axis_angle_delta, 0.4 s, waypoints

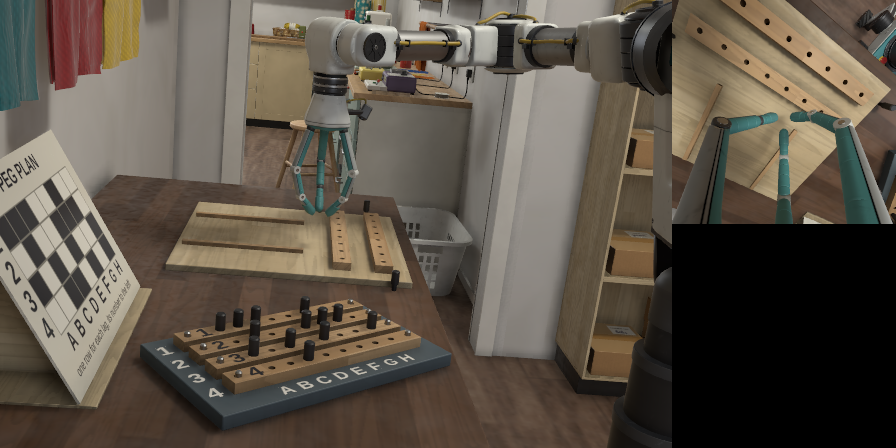R 515 -384 83, -1 0 -100, -12 99 1, 21, tips 0 -17 200, 15 9 200, -14 8 199. Base. Camera 471 1026 453, 1 -96 -27, -100 -3 9

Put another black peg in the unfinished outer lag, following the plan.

position: 0.3 -12.7 -0.1; rotation: -0.97 -0.21 -0.09 0.3; gripper: 2.1; thumb: 0.0 0.0 0.0; index: 0.0 0.0 0.0; middle: 0.1 0.0 0.0
base: 0.0 0.0 0.0
